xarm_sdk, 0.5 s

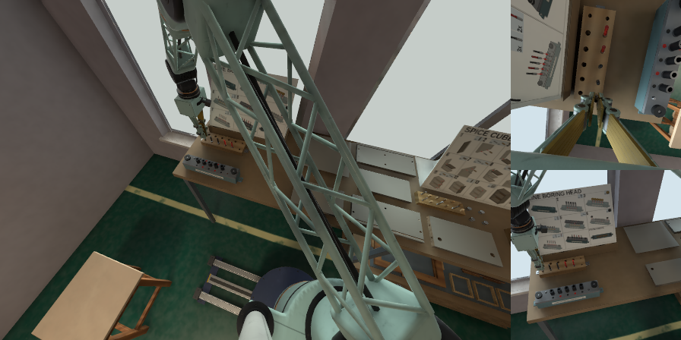R 602 718 79, 0 0 -100, -100 -1 0, 6. Base. Camera 47 234 781, 51 18 -84, 33 -94 0
arm.set_servo_cartesian([602.3, 718.5, 78.7, -179.8, 0.0, -89.2])
arm.set_gripper_position(30)
base.move(0.0, 0.0, 0.0)

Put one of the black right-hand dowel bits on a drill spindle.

arm.set_servo_cartesian([543.0, 698.4, 132.6, -179.9, 0.0, -89.2])
arm.set_gripper_position(0)
